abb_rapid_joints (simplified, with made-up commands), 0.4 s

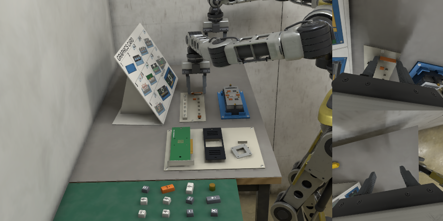R joints 94 32 -98 67 -85 85 -83, 560 -214 121, 0 0 -100, -88 -48 0, 67. L joints 75 1 -84 49 -109 98 -14, 521 56 23, -12 21 -97, -88 -48 0, 51. Torso joints 435. Base. Camera -186 1391 722, 48 -75 -46, -86 -51 -7
T_ROB_R: MoveAbsJ [93.5,31.9,-98.4,67.3,-84.8,85.0,-83.4], v10, fine, tool0;
T_ROB_R: g_MoveTo 66.6;
T_ROB_L: MoveAbsJ [74.5,1.3,-84.1,48.7,-108.6,97.6,-14.0], v10, fine, tool0;
T_ROB_L: g_MoveTo 50.8;
Set_torso [434.7];
Set_base [0.0,0.0,0.0];

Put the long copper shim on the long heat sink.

T_ROB_L: MoveAbsJ [74.4,1.2,-84.2,48.4,-108.7,97.2,-14.1], v10, fine, tool0;
Set_base [-0.1,0.0,0.0];
